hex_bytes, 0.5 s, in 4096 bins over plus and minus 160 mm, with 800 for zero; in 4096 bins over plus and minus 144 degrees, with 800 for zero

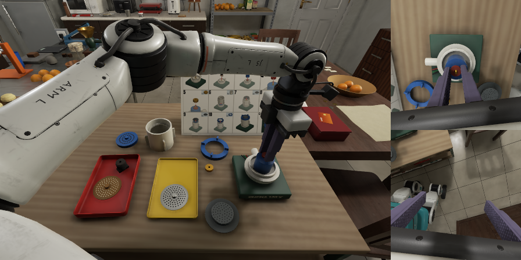R 391 106 -24, 0 100 0, 89 0 -45, 128. L 203 387 345, 0 100 0, 15 0 -99, 22. Base. Head 27 41. Camera 509, 0 66 76, 100 0 0

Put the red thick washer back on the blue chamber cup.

800800800800800800000803802850800800800B44800800800800800
